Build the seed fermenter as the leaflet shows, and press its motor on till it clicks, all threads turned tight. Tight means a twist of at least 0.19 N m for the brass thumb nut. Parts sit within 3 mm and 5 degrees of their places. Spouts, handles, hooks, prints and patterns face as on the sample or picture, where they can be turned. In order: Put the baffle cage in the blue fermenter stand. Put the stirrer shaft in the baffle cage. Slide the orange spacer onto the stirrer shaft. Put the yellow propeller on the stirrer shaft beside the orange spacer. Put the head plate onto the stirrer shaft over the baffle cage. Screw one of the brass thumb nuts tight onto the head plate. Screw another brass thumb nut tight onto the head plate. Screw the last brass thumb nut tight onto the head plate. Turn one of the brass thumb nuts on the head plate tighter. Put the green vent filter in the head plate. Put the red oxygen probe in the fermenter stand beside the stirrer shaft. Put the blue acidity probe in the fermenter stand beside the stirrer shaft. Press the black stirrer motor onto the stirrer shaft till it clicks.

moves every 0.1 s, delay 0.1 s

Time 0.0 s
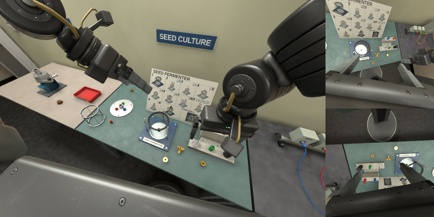C550 R543582286500600500402500519110e570462253 L486552314555581521569471433110e388508311

hold
B500500498
B500500493
B500500486
B500500477
B500500470
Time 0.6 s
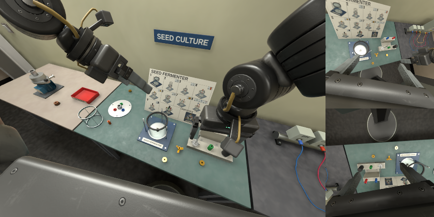C550 R543582286500600500402500519110e570462254 L486552314555581521569471433110e388508310

L502500500 B500500463
R501500500 B500500457
R501500499 B500500451
B500500445
B500500438
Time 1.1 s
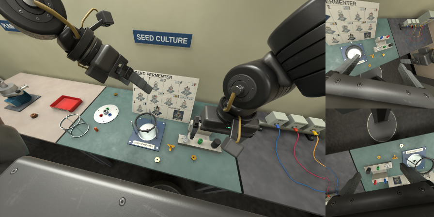C550 R543582286500600500402500519110e570462255 L486552314555581521569471433110e386508309

B500500432
B500500429
R501500500 B500500425
L501500500 B500500421
B500500418
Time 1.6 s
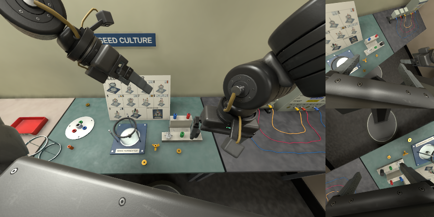C550 R543582286500600500402500519110e569462255 L486552314555581521569471433110e386508308

B500500415
B500500414
B500500411
B500500410
L501499499 B500500412
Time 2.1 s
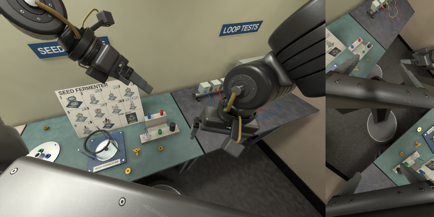C550 R543582286500600500402500519110e569462255 L486552314555581521569471433110e385508308

B500500412
B500500413
B500500415
B500500418
B500500422
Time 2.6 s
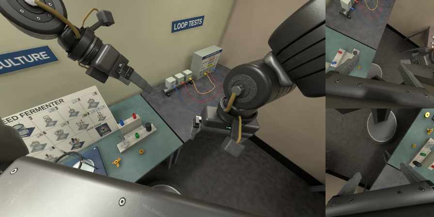C550 R543582286500600500402500519110e569462255 L486552314555581521569471433110e386508308

B500500424
B500500429
B500500435
L499500500 B500500441
B500500445
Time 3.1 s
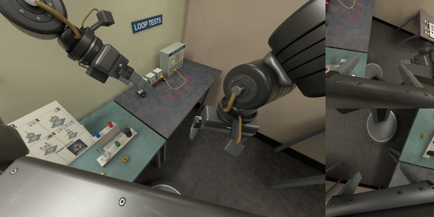C550 R543582286500600500402500519110e570462253 L486552314555581521569471433110e388508311

B500500452
B500500458
B500500464
B500500473
R499500500 L499500499 B500500480
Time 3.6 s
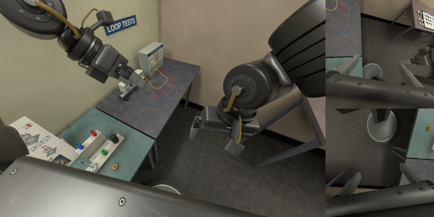C550 R543582286500600500402500519110e570462253 L486552314555581521569471433110e388508311

B500500487
hold
B495500499
B485500501
L499499498 B473500500
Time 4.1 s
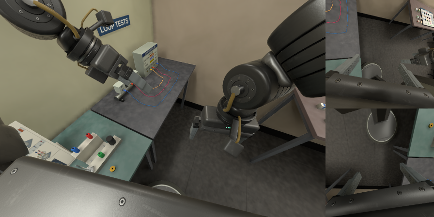C550 R543583285500600500402500519110e570462253 L486552314555581521569471433110e388508311

B462500500
B453500500
B444500500
B438500500
B433500500
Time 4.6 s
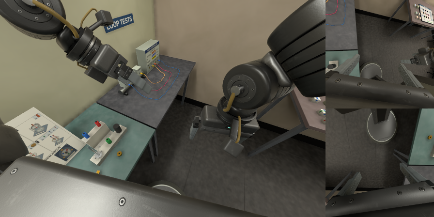C550 R543582286500600500402500519110e571463257 L486552314555581521569471433110e388509314

B430500500
B431500500
B432500500
B436500500
R500500502 B442500500
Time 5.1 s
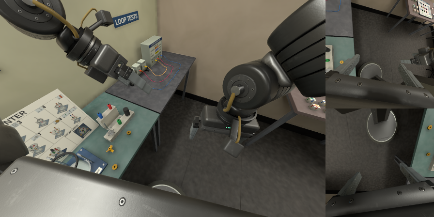C550 R543582286500600500402500519110e570463254 L486552314555581521569471433110e388509312

B450500500
B460500500
B470500500
B482500500
B493500502
